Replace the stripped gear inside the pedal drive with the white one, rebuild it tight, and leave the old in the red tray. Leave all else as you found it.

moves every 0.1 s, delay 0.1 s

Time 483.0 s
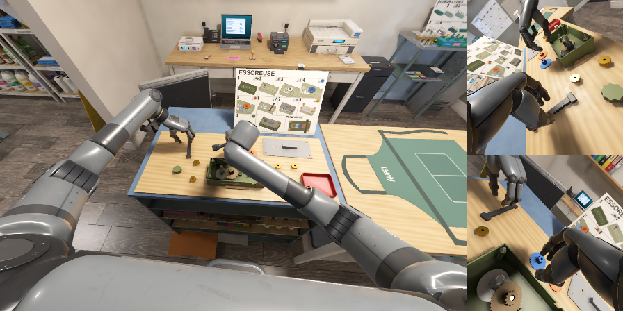C553 R499635357499600501479499598031t517523624i526571625m506570625r487540562e572607275 L444642379501600499400501492025t517474624i525432624m506433625r487460567e407585294 E506553

R498503467499500500500
R498514477
R498520487r500500501
R500521496
R500521500
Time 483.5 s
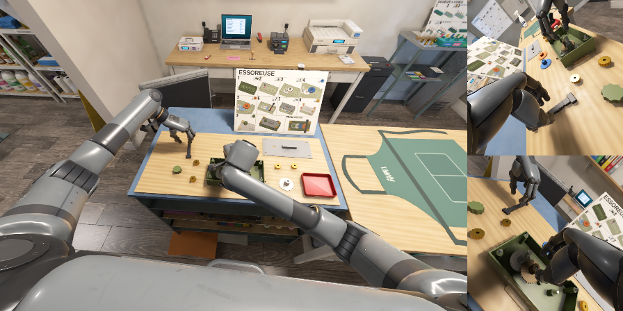C553 R498638341499600500480500598031t516523624i526571625m506570625r487540566e575612267 L444642379501600499400501492025t517474624i525432624m506433625r487460567e407585294 E506553

R500519500
R500511499
hold
hold
hold
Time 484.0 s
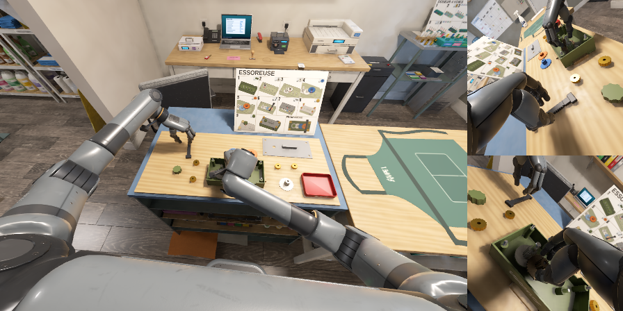C553 R498645341500600500480500598031t516523624i526570625m506570625r487540567e575613264 L444642379501600499400500492025t517474624i525432624m506433625r487460567e407585294 E506553

Rt500506500i499493500m500495500
hold
Rt500506500i499493500m500495500
Rt500506500i499493500m500495500
Rt500505500i499493500m500495500
Rt500505500i499492499m500495500
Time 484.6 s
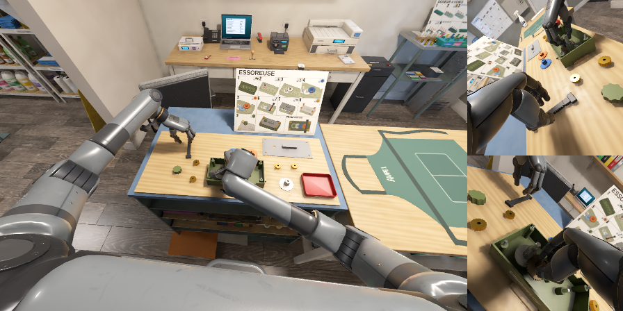C553 R498645341500600500480500598018t517530624i525563625m506565625r487540567e575613264 L444642379501600499400500492025t517474624i525432624m506433625r487460567e407585294 E506553

Rt500501500i500497499m500495500
Rm500495500
Rt501504499i500496499m500499500
R500500500t501511497i499493498m500498498r500500499
Rt502515495i499491497m500496497r500500497
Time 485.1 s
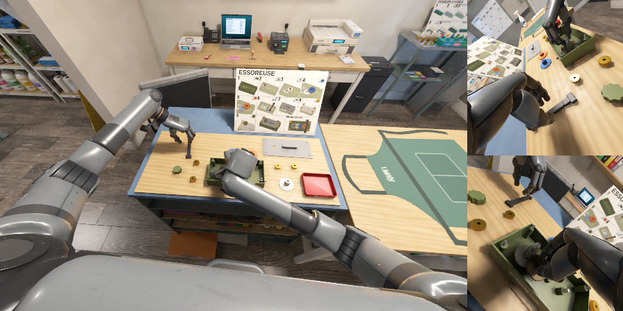C553 R498645341500600500480500598012t516531624i525559625m506559625r487540567e576613264 L444642379501600499400500492025t517474624i525432624m506433625r487460567e407585294 E506553

hold
Rt502514496i499491497m500495498r500500497
Rr500500497
Rr500500497
Rr500500497
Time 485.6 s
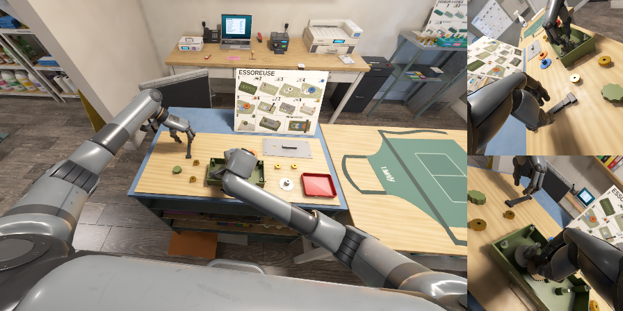C553 R498645341500600500480500598010t516533624i525559625m506560624r487540563e575613264 L444642379501600499400500492025t517474624i525432624m506433625r487460567e407585294 E506553

Rt502514496i499490497r500500497
Rm500494498
Rt502515496r500501498
Rr500501498
R501500500m500494497
Rt502516495i499490496r500501499
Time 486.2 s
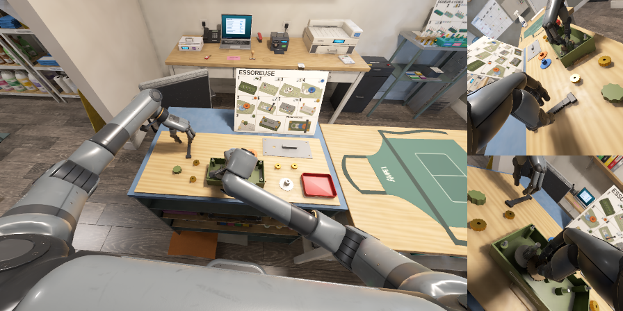C553 R498645341500600500480500598010t516533624i524558626m506559625r487541558e575613264 L444642379501600499400500492025t517474624i525432624m506433625r487460567e407585294 E506553

hold
hold
R500495500t502517494i499489496r500501499
R500485500
R500474500
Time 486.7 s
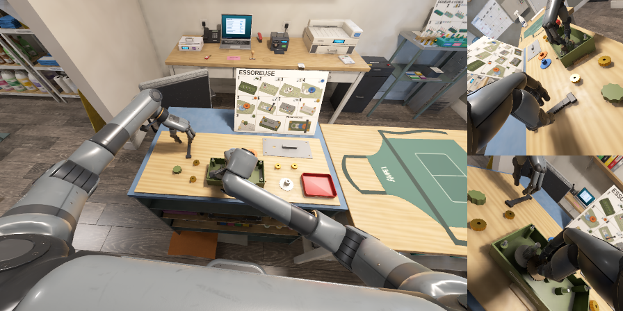C553 R498645341500600500480500598009t516533624i524558625m506559624r487542557e575612265 L444642379501600499400500492025t517474624i525432624m506433625r487460567e407585294 E506553

R500467500m500493497e499494511
R500463499e498493513
R501462499e496493513
R508466498500501500500e501495509
R522474496500502500500
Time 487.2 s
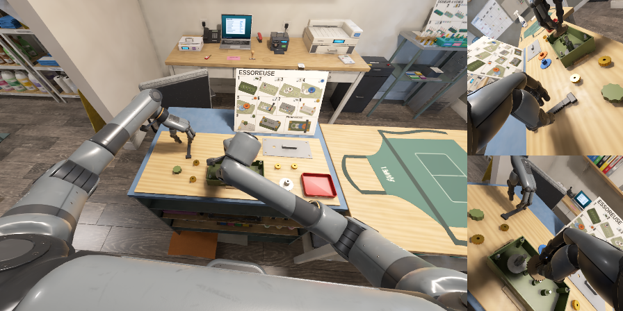C553 R498627341499600500480500598009t516533624i524558625m506559624r486542556e575610270 L444642379501600499400500492025t517474624i525432624m506433625r487460567e407585294 E506553

R536485494499503500500
R546497493499504500500
R550506492500504499500
R552511491500504499500
R552512491500505500500
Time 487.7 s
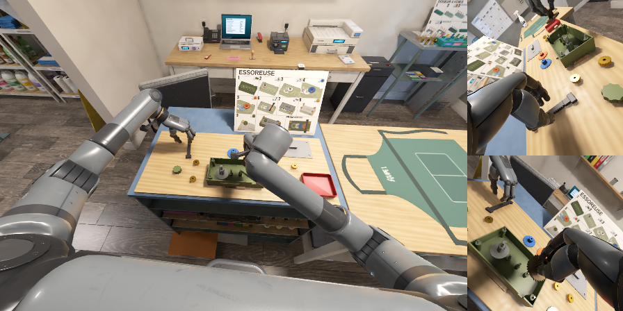C553 R518621338499600500486500599009t516533624i524558625m506559624r486542556e586610262 L444642379501600499400501492025t517474624i525432624m506433625r487460567e407585294 E506553

R552512491500505500500
R552512492500505499500e529491463
R552513492500504499500
R552513492500504500500
R552513491500505500500
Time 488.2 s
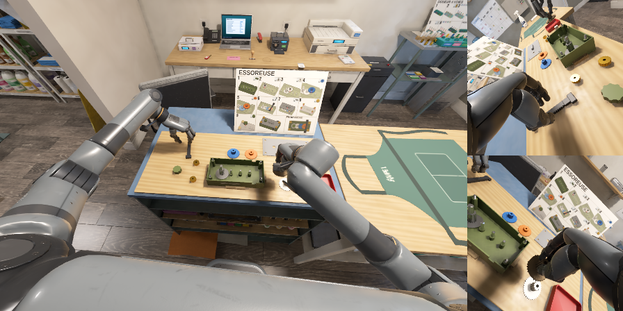C553 R547628333500600500494500600009t516533624i524558625m506559624r486542556e602607241 L444642379501600499400501492025t517474624i525432624m506433625r487460567e407585294 E506553

R550512491500505499500
R548511492500504499500
R545511493500504500500
R541511494500504500500
R533510495500503499500
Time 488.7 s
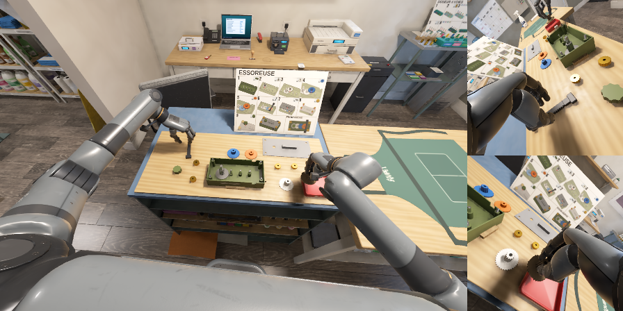C553 R574635329499600500503500600009t516533624i524558625m506559624r486542556e610600223 L444642379501600499400501492025t517474624i525432624m506433625r487460567e407585294 E506553

R524510496500502499500
R514508497
R505503499500501500500
R501500500
hold
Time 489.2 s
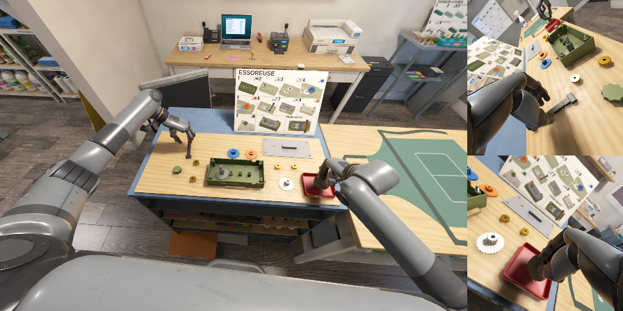C553 R586639327500600500506500600009t516533624i524558625m506559624r486542556e611597217 L444642379501600499400500492025t517474624i525432624m506433625r487460567e407585294 E506553

R500500500
R500505500
R500513501
R500519501
R500520501
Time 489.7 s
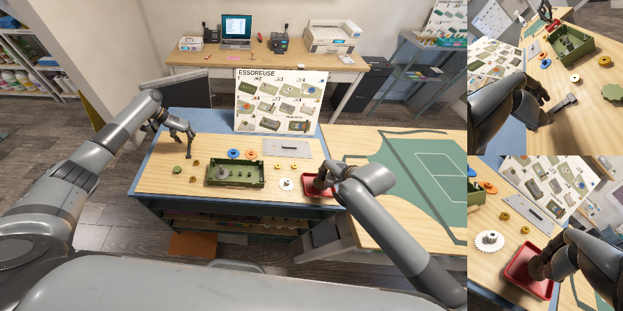C553 R586643327500600500507500600009t516533624i524558625m506559624r486542556e610598217 L444642379500600499400500492025t517474624i525432624m506433625r487460567e407585294 E506553

R500516501
hold
hold
hold
hold
R500500500500499500500t501509498i500495499m500496499
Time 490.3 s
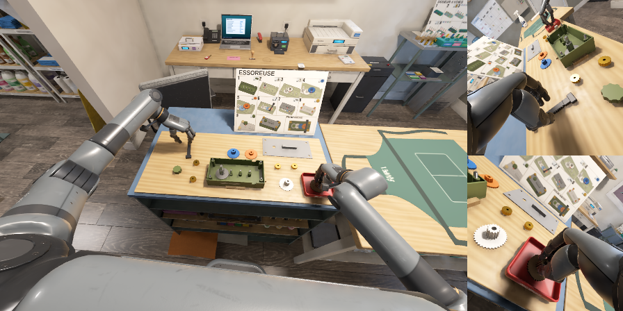C553 R586648328500600500507500600009t516533624i524557625m506559624r486542556e609600217 L444642379500600500400500492025t517474624i525432624m506433625r487460567e407585294 E506553

Rt500501500i500499500m500499500
Rt500499500i500501500m500501500
R500499500t500499500i500501500m500502500
R500492500t500498499i500502499m500503499
R499483500i500503500m500503500
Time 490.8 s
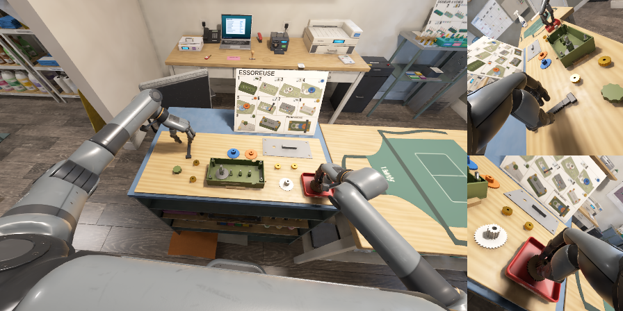C553 R586648328500600500506500600013t516531624i525559625m506561625r486542556e609600216 L444642379501600499400500492025t517474624i525432624m506433625r487460567e407585294 E506553

R492475500t501492499i501512499m500509499r500499504
R484473500499498500500t501492500m500509500r500498506
R471482501499496500500t501494500m500506500r500498508e503500513
R460494502500495500500i500503500
R456502502500494500500r500500504
